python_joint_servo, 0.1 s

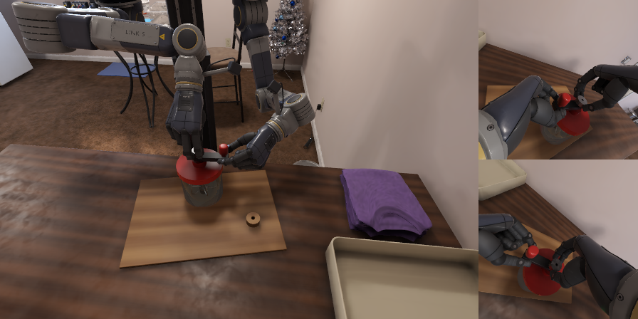R joints 22 101 -95 92 64 -86 95, 546 -78 174, 0 1 -100, 93 -38 0, 21, tips 15 28 124, 24 65 125, 6 64 124, -10 43 56, -22 42 51. L joints 8 37 -14 73 71 -72 13, 565 -19 152, -30 -86 -41, -95 32 0, 7, tips 15 -32 124, 15 -62 125, 6 -45 63, -10 -43 56, -22 -42 51. Torso joints 596. Base. Camera 1004 -111 556, -70 21 -68, 29 96 0
right.servo_j([0.380, 1.764, -1.662, 1.612, 1.111, -1.503, 1.662])
right.gripper.move(0.021)
right.move_thumb(0.015, 0.028, 0.124)
right.move_index(0.024, 0.065, 0.125)
right.move_middle(0.006, 0.064, 0.124)
right.move_ring(-0.010, 0.043, 0.056)
right.move_little(-0.022, 0.042, 0.051)
left.servo_j([0.137, 0.649, -0.250, 1.280, 1.239, -1.262, 0.232])
left.gripper.move(0.007)
left.move_thumb(0.015, -0.032, 0.124)
left.move_index(0.015, -0.062, 0.125)
left.move_middle(0.006, -0.045, 0.063)
left.move_ring(-0.010, -0.043, 0.056)
left.move_little(-0.022, -0.042, 0.051)
torso.move(0.596)
base.move(0.000, 0.000, 0.000)

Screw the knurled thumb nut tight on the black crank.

right.servo_j([0.205, 1.769, -1.710, 1.421, 1.204, -1.757, 2.008])
right.gripper.move(0.007)
right.move_thumb(0.018, 0.052, 0.116)
right.move_index(0.023, 0.055, 0.122)
right.move_middle(0.006, 0.057, 0.121)
left.servo_j([0.137, 0.650, -0.250, 1.279, 1.241, -1.265, 0.230])
left.gripper.move(0.000)
left.move_thumb(0.020, -0.069, 0.105)
left.move_index(0.024, -0.022, 0.101)
left.move_ring(-0.011, -0.043, 0.056)
